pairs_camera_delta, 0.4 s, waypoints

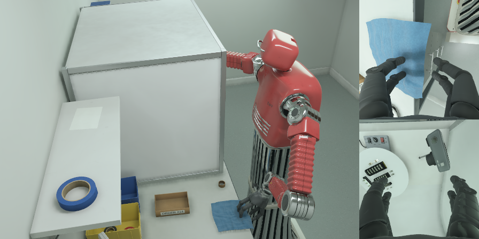R -5 -48 1888, 5 81 58, 15 57 -81, 126, tips 18 -74 147, 18 74 147, -18 74 147, -18 -74 147. L 332 470 1696, -45 77 45, 88 29 37, 58, tips 18 37 147, 18 -37 146, -18 -37 147, -18 37 146. Camera 1365, -5 -81 -58

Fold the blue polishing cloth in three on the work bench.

R: position x=+0 y=+0 z=+0 | L: position x=-29 y=+4 z=-3 grip=+1 thumb thumb_x=+0 thumb_y=+0 thumb_z=-1 index index_x=+0 index_y=+0 index_z=+0 middle middle_x=+0 middle_y=+0 middle_z=+0 ring ring_x=+0 ring_y=+0 ring_z=+0
